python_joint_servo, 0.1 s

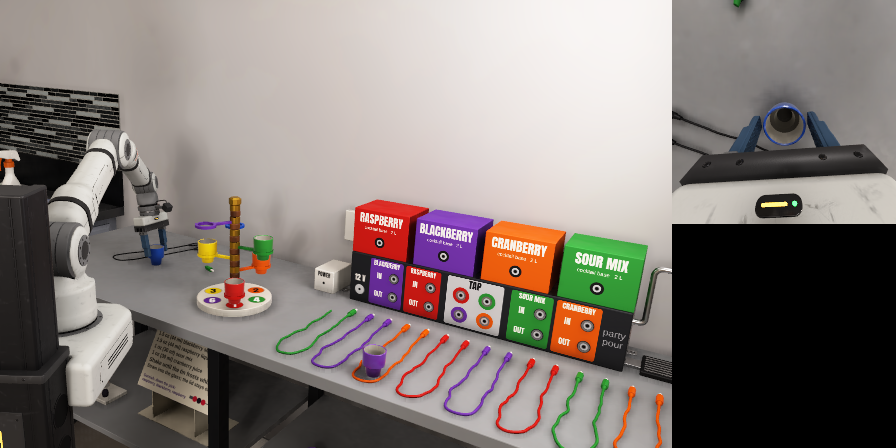R joints -1 61 60 -9 64 -57, 748 -20 908, -8 -15 -99, -88 47 0, 66. Torso joints 558. Base. Camera -1110 -522 1518, 97 -5 -26, -4 -100 5
arm.servo_j([-0.019, 1.071, 1.040, -0.164, 1.122, -0.987])
arm.gripper.move(0.066)
torso.move(0.558)
base.move(0.000, 0.000, 0.000)

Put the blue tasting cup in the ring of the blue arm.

arm.servo_j([-0.019, 1.073, 1.039, -0.164, 1.122, -0.987])
arm.gripper.move(0.047)
